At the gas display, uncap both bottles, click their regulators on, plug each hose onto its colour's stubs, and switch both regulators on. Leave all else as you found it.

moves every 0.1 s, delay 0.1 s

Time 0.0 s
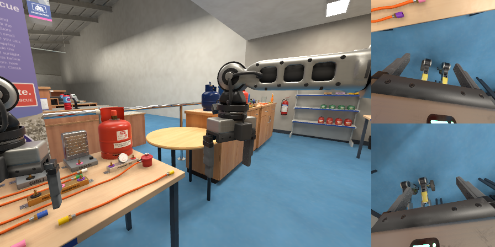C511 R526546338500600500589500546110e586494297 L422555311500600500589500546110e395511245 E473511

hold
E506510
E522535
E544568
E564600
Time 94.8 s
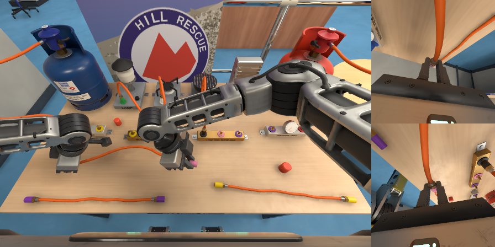C554 R505618298541591492519500598017e549549307 L407621296449585487525500403017e379545268 E500554

R511482527503510511500 L555494516505485486500
R514485528504510511500 L555496516506485486500
R518487530504510512500 L556496516507485486500
R521489533504510513500 L556496516507485487500
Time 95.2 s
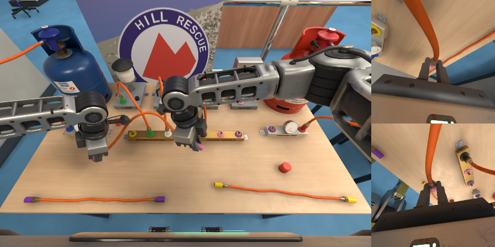C554 R510611310524597491533500594017e565543308 L430619303471594485546500411017e385548276 E500554

R524490536505509513500 L556496516508485488500e518508519
R527492538506509513500 L555495517509485488500
R529493539507509513500 L555495517510485488500
R530495539508509513500 L555495517511485489500
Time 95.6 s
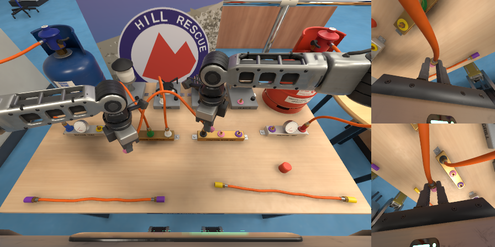C554 R521606325503600497546501589017e583541303 L454616310491599492565500424017e393552284 E500554

R529496540508509513500 L555495517511485490500
R528496541508510513500 L555495516511485490500
R528496541508510512500 L555496516512485490500
R528497540509510511500 L554495516513485491500e534511515
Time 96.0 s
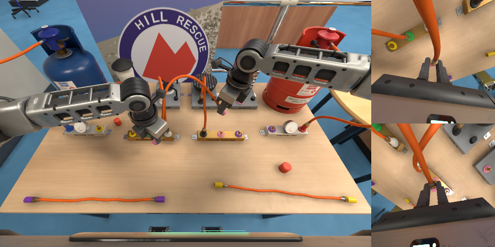C554 R533604343485598509558501582017e597541295 L478615317506600508580500440017e404557291 E500554

R528498539510510511500 L553495516513485493500
R528500538511510511500 L553495516513485493500
R529502536511510511500 L552496516513485494500
R529504534512510511500 L551495516514486495500
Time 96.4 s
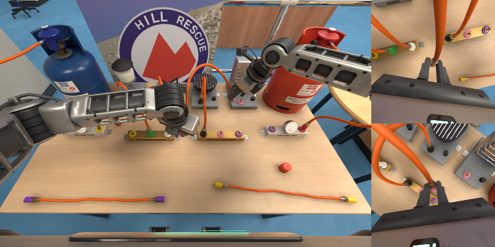C554 R545604359472592527569500572017e604543289 L501613324512595528592500460017e420563297 E500554

R530505532512510511500 L550495515514486496500
R530506529513510511500 L548496515514487496500e551504503
R529508528513510510500 L546498515514487497500e551501500
R527513526513509509500 L543502515513487497500e551502496
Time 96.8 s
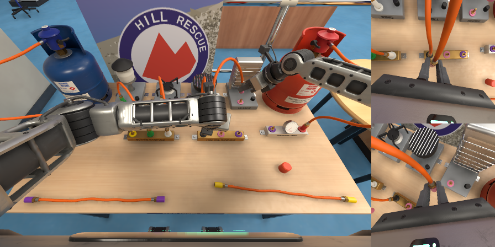C554 R558607373463580547579500561017e608548283 L522611331510587549598501479017e442566299 E500554

R525518524512509508500 L539509513512488498500e549503491
R518526518509507506500 L528519511510491499500
R510531512507505504500 L517527508508493500500
R503532507505503503500 L506531506505496500500
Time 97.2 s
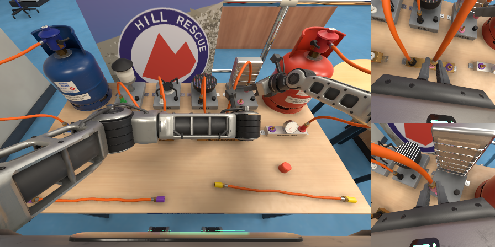C554 R567615382461567563585500552017e607555281 L536616336502577564600500496017e462568296 E500554

R500529504503502502500 L501530504503498500500
R498523502 L499524502
R498515501501501500500 L499516500501499500500
R499507500 L499507500
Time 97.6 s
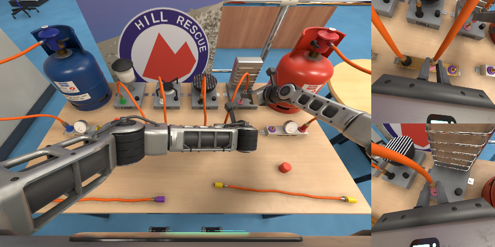C554 R567627383462564567587500550017e601565281 L538628337500574567600500499017e467572290 E500554

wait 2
R500500500 L500500500
hold
R500500499
R499501499 L500501499
R500502499 L500503499
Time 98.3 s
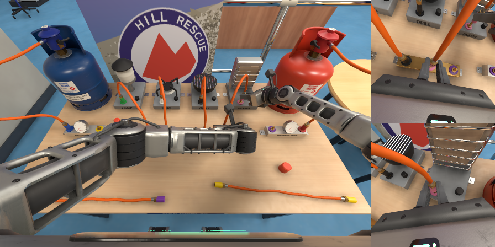C554 R567628383462564567587500550017e600565281 L537628337500574567600500500017e468572290 E500554

R499505500 L500505499
R500507500 L500507500
R499508500 L499507501
R500507500 L500506501
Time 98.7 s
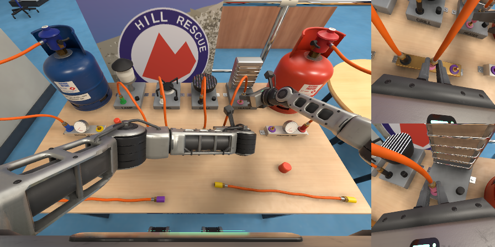C554 R567629384462563567587500550017e600566281 L537630337500574567600500500017e468573290 E500554

L500504501
hold
hold
R500511498 L499511500
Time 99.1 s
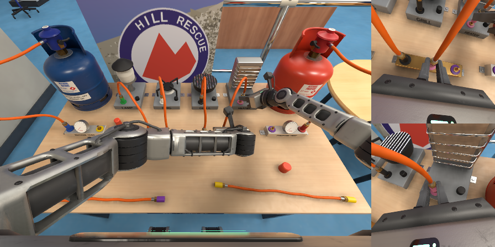C554 R567630384462563568587500549017e599567282 L537631338500574567600501500017e468573289 E500554

R500519497 L497518500
R500525495 L496522500e501504496
R499529493 L494527501e501504496
R499530493 L494526501
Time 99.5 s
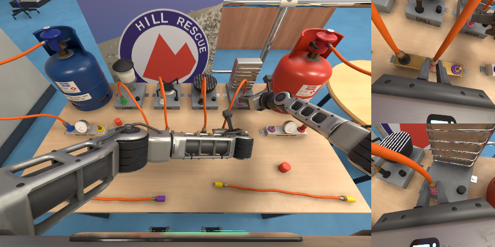C554 R567632385462560570587499549017e597570282 L538634339501572570600499499017e469575290 E500554

R499524493 L494522500
R500515496 L497514500
R500506499e505490506 L500506500
R500504499 L500504500
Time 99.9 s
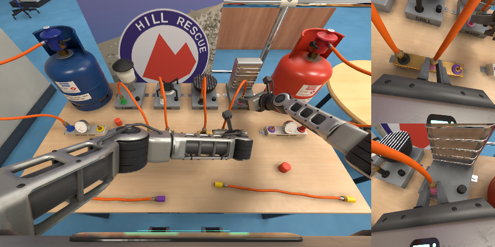C554 R567633384462561570587499549017e596571281 L538634338501572570600500499017e469574289 E500554

hold
R500504499
hold
R500503499 L500503500
R500501499 L500501500
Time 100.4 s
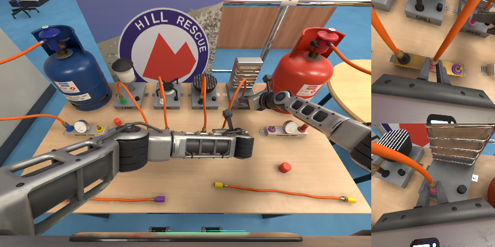C554 R567633384462562568587500549017e597568282 L537634337500573568600500499017e469574289 E500554

R500498499 L500498500
hold
hold
R500497499499500500514 L500497500500500500514
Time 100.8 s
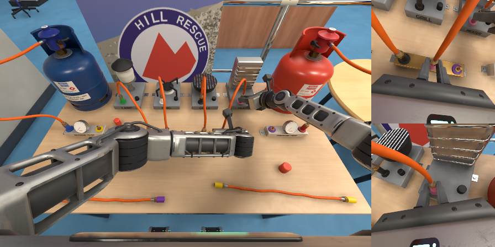C554 R567633383462563567587500549017e598567281 L537634337500574567600500500017e468574289 E500554

hold
R501496499 L500498499
R503498498 L499500497
R507497490 L500498488
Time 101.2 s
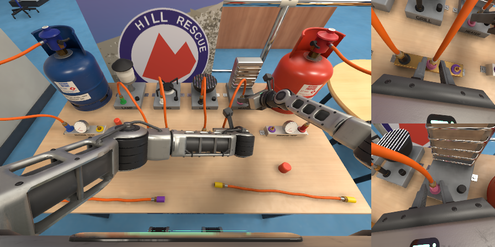C554 R567632383462564567587501549031e598567282 L537633337500574567600500499031e469573289 E500554

R511495480500499499500 L500495477499499500500
R516492469497498497500 L500491465498498497500
R517490461493496495500 L500488459495496493500e489508498
R513487459487494491500 L499484460490491488500e488508498
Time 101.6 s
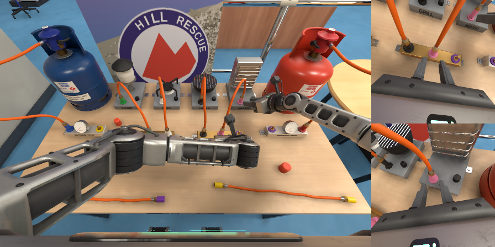C554 R573629371463568563586499552031e610560273 L537629324502576564600495502031e465576288 E500554

R508486461481491487503 L499481465485486484503e488510496
R506486465478490484500 L498482470483483484500e490511493
R507486466478489482500 L498484474482482485500
R512487465478489481500 L496487475482481487500
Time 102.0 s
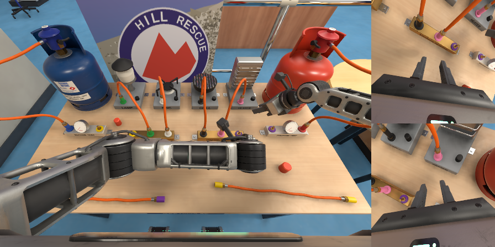C554 R576623357471587539579498562034e616551272 L537622311507587549595478524034e461579286 E500554

R519487463477490481500 L494490476482480489500
R526488460478491481500 L492494476482479492500
R533489458479492482500 L490498477483479494503
R537490457480492482503e505486497 L488502479484480496500
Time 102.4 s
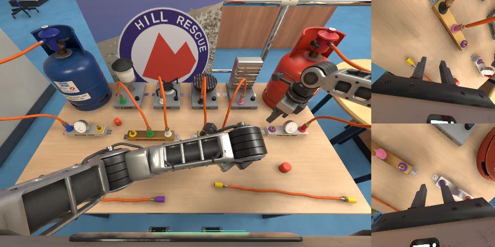C554 R585618341494600507569499572034e617544274 L534618301510596527578476557034e460585281 E500554

R539492456482492482500 L487504481485480499500
R537494455485491483500 L488505482486481502500e502507488
R535498453487490485500 L490505483488482504500e504505490
R530502452490488487500 L490505486490484506500e504502496
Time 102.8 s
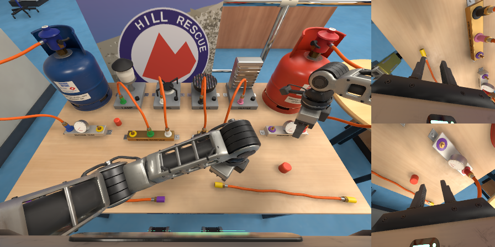C554 R601615322520597485560501580037e620539270 L529620293506600508558490581037e459590274 E500554

R527505452492487488500 L492505488491486507500e505498501
R528507453493486488500 L496505491494487508500e507496504
R530509455494486488500 L499505492497488508500e508493507
R533509457494486489500 L502506494500489508500e509492508
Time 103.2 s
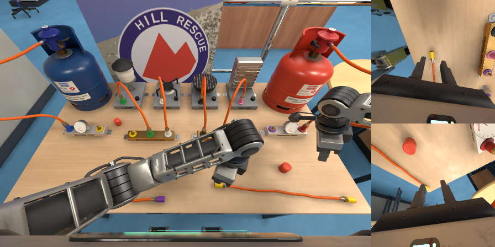C554 R613618301540589480543501590037e625537259 L526622288495600497540505592037e462589273 E500554

R535509460495487489500 L506506497501490507500e512492506
R537510462496487488500 L508507498502491506500e514495501
R538511464497487487500 L509508498504491505500e514497497
R536514466498488487500 L508512498505491505500
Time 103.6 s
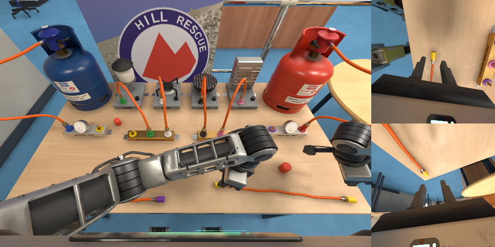C554 R628622284559580484524501597037e628534247 L528624287485599497525506597037e467586276 E500554

R531518470498489488500 L508516498505491504500
R519520482499492491500 L505519499504493503500
R507519494500495494500 L502519500503496503500
R500512500500498497500 L500512500
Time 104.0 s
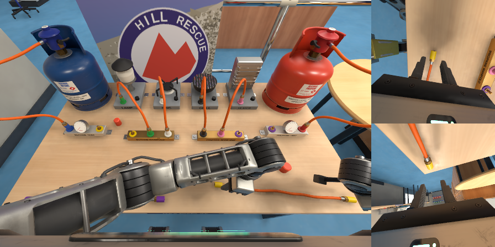C554 R639630274572569492510500599037e629536244 L531632286478598502513501599037e472586272 E500554

hold
hold
hold
R499508500 L499507501
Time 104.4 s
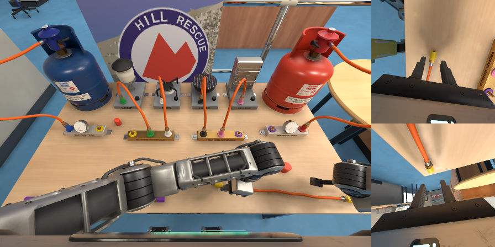C554 R639631274573568492510501600037e628537245 L531633286478598502513500599037e472586272 E500554

R498517500500501500500 L498514501500499500500
R498522499 L497519501e496501501
R499521499 L498519500e497500502
R499518500 L499517500e498500500
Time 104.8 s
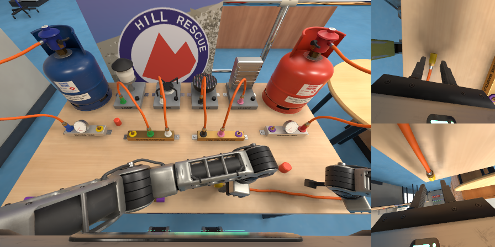C554 R639638274573568492511501599037e627541249 L530639286478597502512500599037e471587272 E500554

R499514501 L500514500
R500509500 L500509500
R500506500501501501489 L501505500500500500489e500498503
R500503500 L501503500
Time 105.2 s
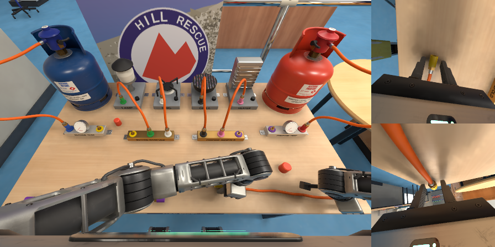C554 R638644274573568492511500599037e626545252 L530645286478597502512501599037e471587271 E500554

R500502500500500500469 L500502501500500500465
R500501500
L500500499
hold
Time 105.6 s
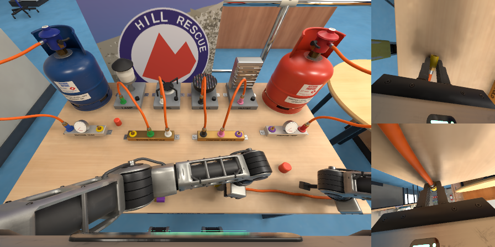C554 R638644274573568492511500599017e625545252 L530645286478598502512500599017e472586272 E500554

hold
hold
R500492506500501502500 L500489504500498498500
R500483513501502504500 L500476508500496496500
R500473520501504506500 L500464512500494493500
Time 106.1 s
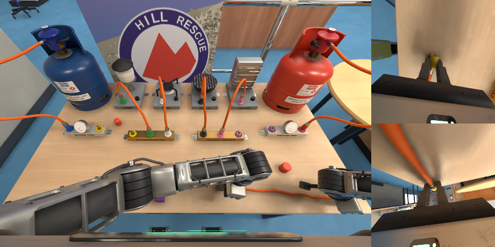C554 R638643275572569491512500599017e626544252 L530644286479598502511500599017e471587273 E500554

R497468523501505508500 L499458515499493491500
R485468526502506510500 L496459521499495488500e481497515
R471473526502507511500 L492464525500498485500e474498515
R458481524502507511500 L489474528500502483500e467501511
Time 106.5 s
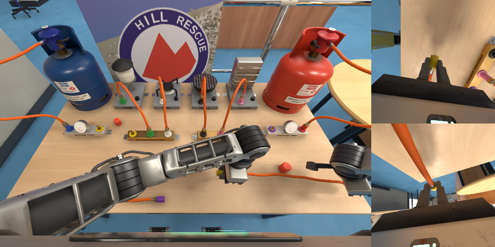C554 R636631284563577488519500598017e628537248 L529627293492600500503501600017e464586277 E500554

R451488520502507510500 L487483528500505481500e464503507
R447493517503506509500 L486490528501506481500e462504503
R445496515503506509500 L485494527502506482500e462504499
R445498514503506509500 L482497524502505483500
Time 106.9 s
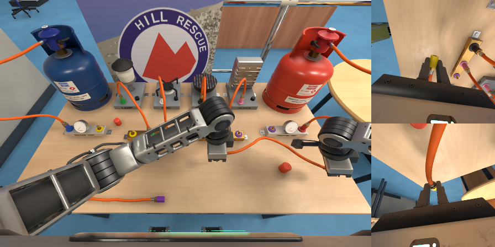C554 R616624293549586486528500596017e626538254 L524619305519598500508499600017e450587281 E500554

R444499514503506510500e490507526 L480499522501503483500
R444497513504506510500e489506525 L477500518501501483500
R444496513504507510500e488507524 L473500515501499484500
R444496513504507511500e487508523 L468501510500496485500
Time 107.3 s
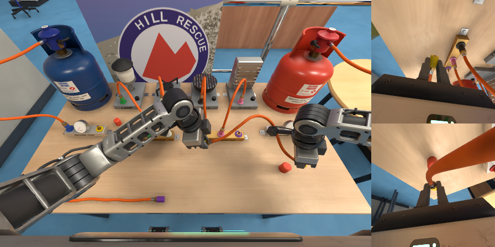C554 R592623299536592486537500593017e622541264 L516618314543590500512494599017e434589277 E500554

R444495513505506511500 L464503506498493486500
R444493513506506512500 L460504501497491487500
R444493512506507512500 L457504498497489488500
R444493512506507512500 L456504498497487489500
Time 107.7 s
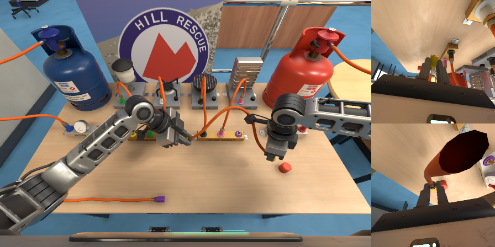C554 R568621305519598490546500589017e616545274 L500619317561579504501494600017e417591265 E500554

R443493512506507511500 L456503499497486489500
R444494512507507510500e478509522 L457500501498486489500
R444495513507507510500 L459499503500486489500
R444495513507506510500 L460498506501486489500
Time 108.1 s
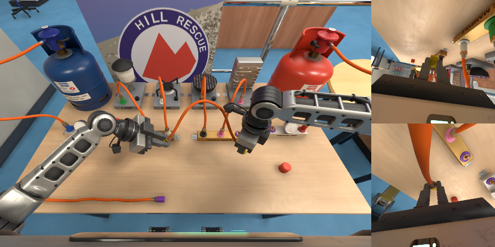C554 R544618310503600498555500583017e608550283 L482620317572568514481500598017e403589249 E500554

R444495512507507509500 L461497507502485489500
R445495513507507509500 L461495509504485490500
R445496513507507509500 L462494510505485491500
R445496513507507508500e463510518 L462494512505484492500
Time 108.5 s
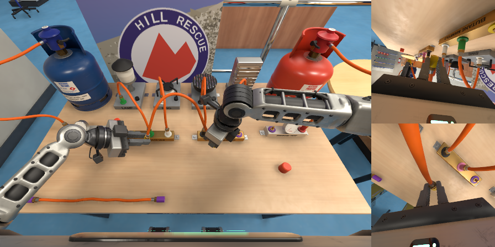C554 R520616315490599509563500577017e595555291 L465618320577555533460501592017e396585235 E500554

R445496513507507508500 L461494512505483493500
R446495514508507508500 L460494513505483494500
R446494514508507508500 L460494514505484494500
R447494515509506508500 L461494515505484495500
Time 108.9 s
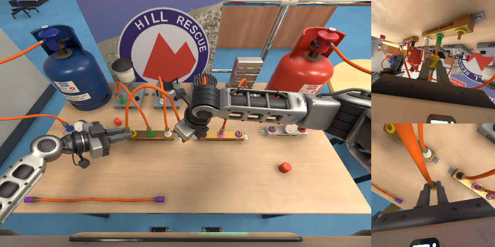C554 R497614321480596521571500570017e579560298 L448615325571544554439500579017e396584225 E500554

R448494515509506508500 L460495516504483496500
R450495514509506507500e460504504 L460494517504483497500
R451495514509506507500e459503502 L460494517504483497500
R452495515509506507500e459503499 L461495517504483497500
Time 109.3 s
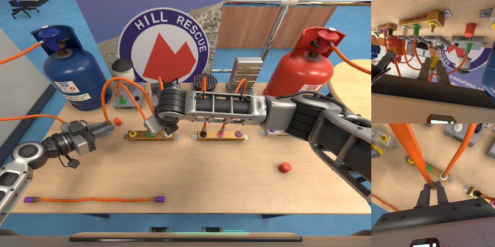C554 R475612327472590535578500563017e562563301 L430613332558536573422500563017e399585220 E500554

R453497515509506507500e459504496 L462498517504483498500
R456502515509506506500e460504493 L464501517504484498500
R459508513509506506500e461505490 L467507516504485498500
R468516511508505505500 L475515514504487499500
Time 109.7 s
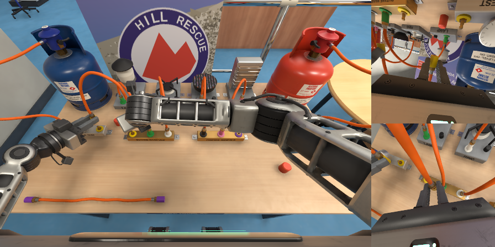C554 R454611334468581548583500555017e544565299 L414612339540529587409500542017e402588220 E500554

R478524509506504504500 L483522511503490499500
R489530506504502502500 L492526508502494499500
R497530503503501501500 L498527505502497500500
R500524502502501501500 L501522503502498500500
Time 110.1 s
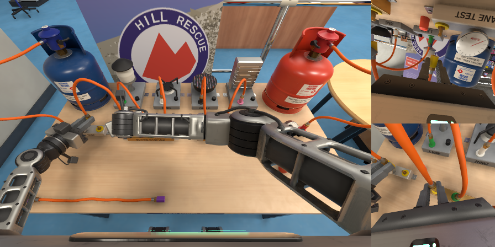C554 R444620338467575557587500550017e532568293 L406620344527524593404500528017e411594225 E500554

R500516501 L502514501
R500508500 L500507500
L500502500
hold
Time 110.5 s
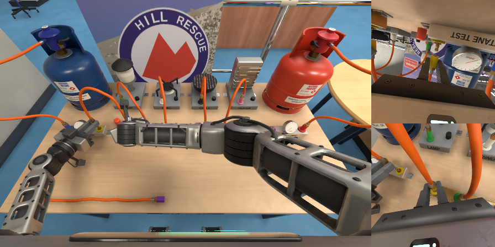C554 R443628338466573559587500549017e531571291 L406627345525523594403500526017e417597228 E500554

hold
R501502499 L500503500
R500504498 L500506500
R500506498 L500508500
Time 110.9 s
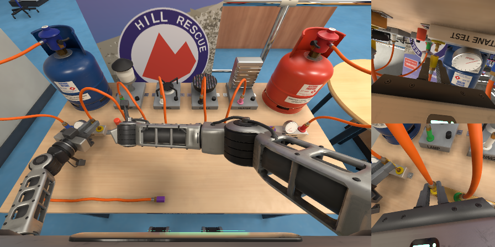C554 R444628338467573559587500549017e531572290 L407627345526523594404500526017e417597228 E500554

R500506500 L500508500
R500507501 L500507501
R500507501 L500507501
R500505501 L500505501
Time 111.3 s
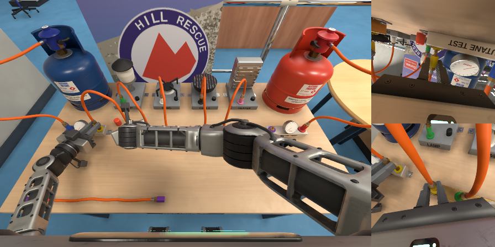C554 R443630338466573559587500550017e530573289 L407630345526522594404500526017e419597230 E500554

R501503501
hold
hold
R502510501 L500510499
R503518501 L501516498
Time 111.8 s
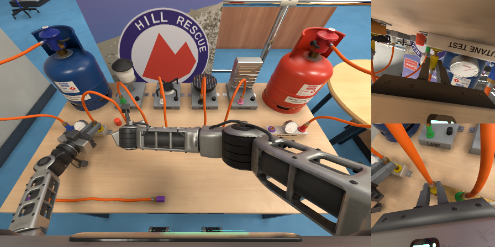C554 R443631338466573559587500550017e530573289 L406631346526522594404500526017e419598231 E500554

R505523502 L502521496
R507527502e496504495 L502523495
R507526502 L502524495
R507524502 L502522496
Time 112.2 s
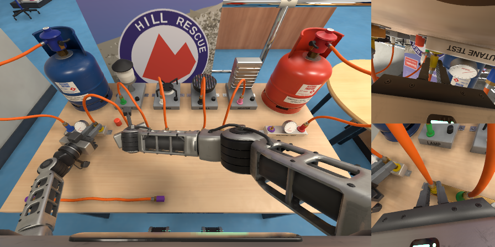C554 R442634339464571561586500550017e528574289 L406633346525518595403499526017e421599234 E500554

R504515502 L501515498
R502506501 L500508500
R501504501 L500507500
L500506500
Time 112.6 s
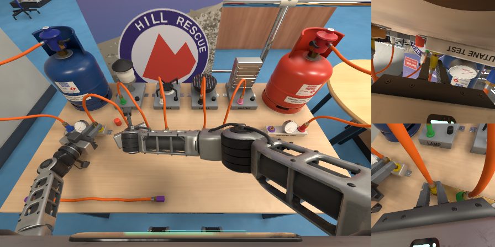C554 R443634338465572560587500550017e529573289 L406632346526520594404500526017e420598232 E500554

hold
hold
R501501500 L500504500
R501498500 L500501500
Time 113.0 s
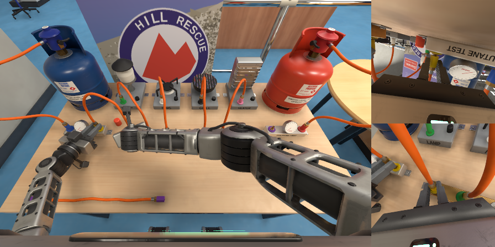C554 R443634338466572560587500550017e529573289 L406632346526521594403500526017e420598231 E500554

hold
R501497500
hold
hold
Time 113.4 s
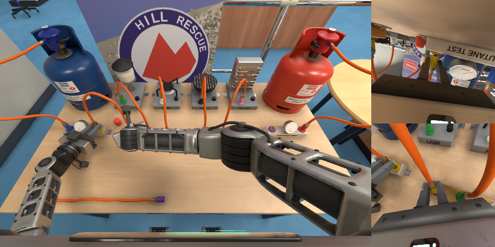C554 R443634338466573559587500550017e529573288 L407632345526522594404500526017e420598231 E500554

R501500500 L501506499
R501501500 L501511497
R501502500 L502518496
L503524495
L503525494
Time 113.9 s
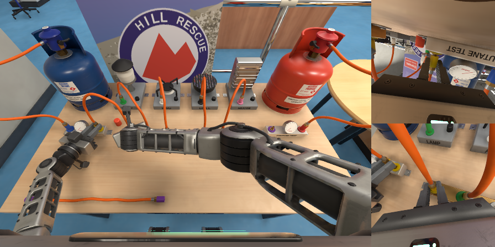C554 R443634338466573559587500550017e528573289 L406633346526519595404499526017e421599232 E500554

L503521495
L502513497
L500505500
L500503500
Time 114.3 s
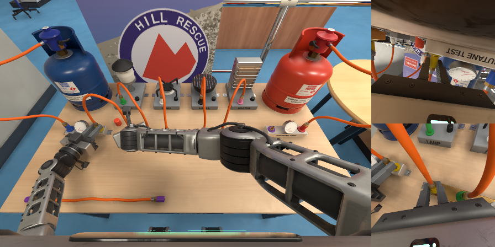C554 R443634338466573559587500550017e529573289 L406633346525520595403499526017e421599232 E500554

hold
hold
R501501501 L500500500
R501500501 L500498500
